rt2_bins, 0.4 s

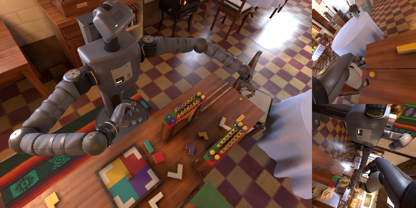R 419 -122 1120, 31 84 -44, -93 35 2, 14, tips 15 27 124, 15 67 125, 6 43 74, -10 40 66, -21 39 60. L 629 661 819, 0 0 -100, -87 -49 0, 33, tips 15 -22 124, 24 -71 126, 6 -71 126, -10 -40 66, -22 -39 59. Base. Camera 685 -313 1730, -36 40 -84, 65 75 8

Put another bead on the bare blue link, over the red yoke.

0 128 128 128 128 128 128 218 128 128 128 128 128 128 128 128 128 128 128 128 128 128 128 130 127 115 126 128 130 167 128 128 128 128 128 128 128 128 128 128 128 128 128 128 128 128 128 128
